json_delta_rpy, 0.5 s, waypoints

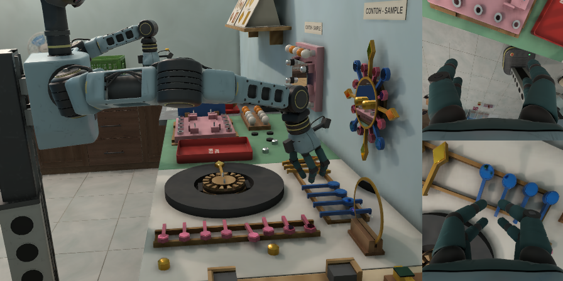R 636 -358 76, 33 3 -94, 8 -100 -1, 17, tips 19 -17 131, 19 16 131, -19 17 131, -19 -17 131. L 382 394 227, 0 0 -100, 0 -100 0, 112, tips 19 66 131, 19 -66 131, -19 -66 131, -19 66 131. Base. Camera 53 -1240 488, 31 90 -29, 94 -34 -4

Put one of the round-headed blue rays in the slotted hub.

{"right": {"position": {"x": 42.4, "y": -82.6, "z": -16.6}, "rotation": {"roll": -0.1, "pitch": -5.8, "yaw": -20.8}, "index": {"index_x": 0.0, "index_y": 0.1, "index_z": 0.0}, "middle": {"middle_x": 0.0, "middle_y": 0.5, "middle_z": 0.6}, "ring": {"ring_x": 0.0, "ring_y": -0.2, "ring_z": 0.6}}, "left": {"position": {"x": -0.2, "y": -0.2, "z": 0.0}}}
